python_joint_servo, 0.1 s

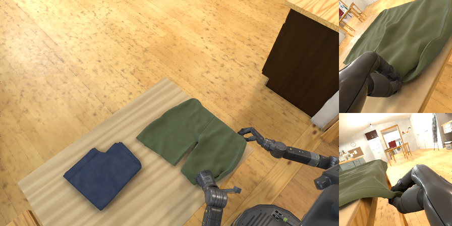R joints 12 36 -22 112 -37 -22 128, 562 -190 706, 67 65 -37, 74 -56 36, 0, tips 14 37 124, 21 49 125, 5 48 125, -13 47 122, -28 49 109. L joints 60 51 -41 124 57 -75 23, 505 166 783, 7 -4 -100, -83 55 -8, 0, tips 15 -43 124, 22 -52 126, 4 -51 124, -13 -47 122, -28 -49 109. Torso joints 133. Base. Camera 370 532 1965, 39 -37 -85, -69 -72 -1
right.servo_j([0.206, 0.629, -0.389, 1.958, -0.645, -0.378, 2.236])
right.gripper.move(0.000)
right.move_thumb(0.014, 0.037, 0.124)
right.move_index(0.021, 0.049, 0.125)
right.move_middle(0.005, 0.048, 0.125)
right.move_ring(-0.013, 0.047, 0.122)
right.move_little(-0.028, 0.049, 0.109)
left.servo_j([1.050, 0.896, -0.722, 2.158, 0.996, -1.303, 0.402])
left.gripper.move(0.000)
left.move_thumb(0.015, -0.043, 0.124)
left.move_index(0.022, -0.052, 0.126)
left.move_middle(0.004, -0.051, 0.124)
left.move_ring(-0.013, -0.047, 0.122)
left.move_little(-0.028, -0.049, 0.109)
torso.move(0.133)
base.move(0.000, 0.000, 0.000)

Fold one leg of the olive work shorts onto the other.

right.servo_j([0.270, 0.776, -0.463, 2.001, -0.519, -0.441, 2.196])
right.move_thumb(0.022, 0.080, 0.098)
right.move_index(0.017, 0.024, 0.111)
right.move_middle(0.005, 0.035, 0.118)
right.move_ring(-0.013, 0.046, 0.122)
left.servo_j([1.061, 0.895, -0.712, 2.188, 0.971, -1.337, 0.466])
left.move_thumb(0.022, -0.085, 0.098)
left.move_index(0.018, -0.025, 0.112)
left.move_middle(0.005, -0.042, 0.120)
